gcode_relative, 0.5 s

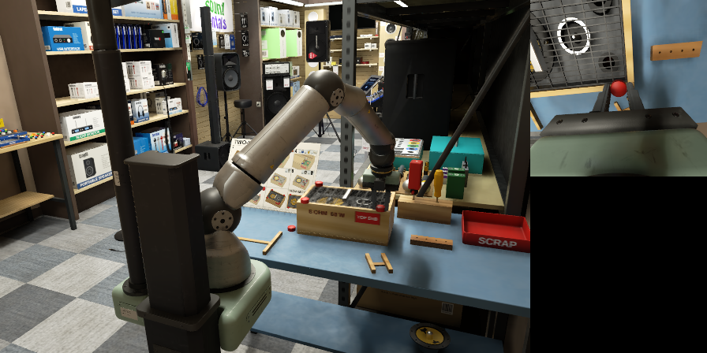R 579 -293 142, 14 0 -99, 0 -100 0, 29. Base. Camera -688 -463 655, 86 40 -31, 40 -91 -4

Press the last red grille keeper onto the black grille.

G91 G1 X0.4 Y0.0 Z-0.1 A0.1 B0.0 C0.0 S43.5
